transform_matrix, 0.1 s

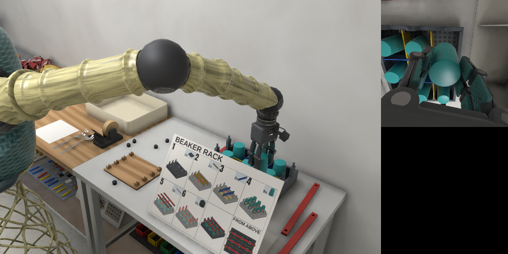R 790 -567 196, 0 0 -100, -100 3 0, 49. Camera -37 -1252 926, 52 69 -50, 80 -59 2
matrix: -0.026 -1.000 0.001 0.790 -1.000 0.026 0.001 -0.567 -0.001 -0.001 -1.000 0.196; gripper: 0.049

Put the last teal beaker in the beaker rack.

matrix: -0.026 -1.000 0.000 0.790 -1.000 0.026 0.010 -0.568 -0.010 0.000 -1.000 0.164; gripper: 0.038
